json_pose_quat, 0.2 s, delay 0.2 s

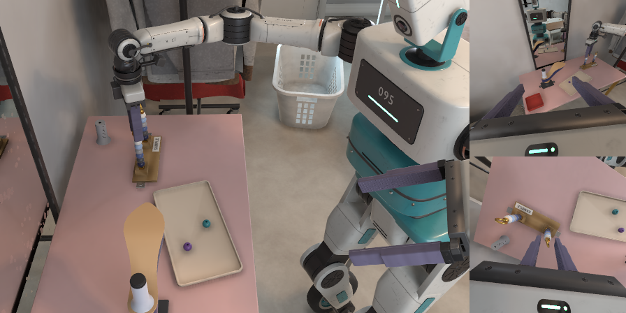R 591 -412 933, 1 0 -100, 6 100 0, 36. L 416 288 1227, 66 -57 -48, -63 -77 5, 128. Base. Camera 793 652 1774, -32 -68 -66, -91 41 1
{"right": {"position": [0.591, -0.412, 0.933], "rotation": [0.003, 0.032, 0.999, 0.001], "gripper": 0.036}, "left": {"position": [0.416, 0.288, 1.227], "rotation": [0.191, 0.814, -0.279, 0.472], "gripper": 0.128}, "base": [0.000, 0.000, 0.000]}

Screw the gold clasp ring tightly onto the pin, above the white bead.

{"right": {"position": [0.591, -0.411, 0.933], "rotation": [0.003, 0.031, 1.000, 0.001], "gripper": 0.000}}
